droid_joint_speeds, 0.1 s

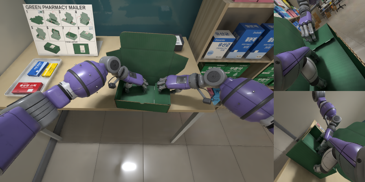R joints 51 49 -45 93 96 -46 -72, 495 -145 57, 29 21 -93, 15 95 26, 37, tips 15 22 124, 21 74 125, 4 74 125, -12 72 121. L joints 70 21 -61 71 77 -58 -52, 527 3 17, 7 0 -100, -11 99 -1, 70, tips 14 -4 124, 20 -89 125, 4 -88 125, -13 -88 122. Torso joints 467. Base. Head 0 54. Camera 140 0 545, 59 0 -81, 0 -100 0

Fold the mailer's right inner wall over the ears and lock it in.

[0.27, 0.00, -0.34, 0.28, -1.04, -0.15, 0.88, 0.65, 0.000, 0.000, 0.000, 0.000, 0.000, 0.000, 0.000, 0.000, 0.000, 0.000, 0.000, 0.000, 0.00, 0.00, 0.00, 0.00, 0.00, 0.00, 0.00, 0.30, 0.000, 0.000, 0.000, 0.000, 0.000, 0.000, 0.000, 0.000, 0.000, 0.000, 0.000, 0.000, 0.000, 0.000, 0.000, 0.00, 0.00, 0.00]
